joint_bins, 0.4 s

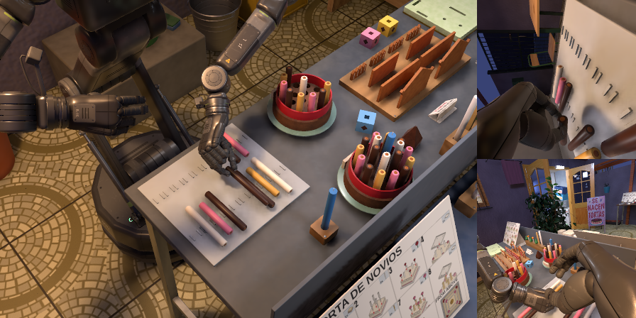R joints 24 64 -4 107 121 -63 5, 412 -248 1156, -15 78 -61, 88 39 28, 24, tips 15 27 124, 23 66 126, 7 66 125, -10 40 66, -21 39 60. L joints 76 14 -116 94 -1 -41 36, 500 -72 862, 75 6 -66, -10 100 -1, 2, tips 16 -33 124, 16 -58 125, 7 -44 66, -10 -40 58, -21 -40 53. Torso joints 354. Base. Camera 1104 -602 1932, -45 42 -79, 68 73 0

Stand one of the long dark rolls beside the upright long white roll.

128 128 128 128 128 128 128 63 128 128 128 128 128 128 128 128 128 128 128 128 128 128 128 128 169 163 178 142 97 160 0 128 128 128 128 128 128 128 127 126 127 127 127 128 127 127 128 128 128 128
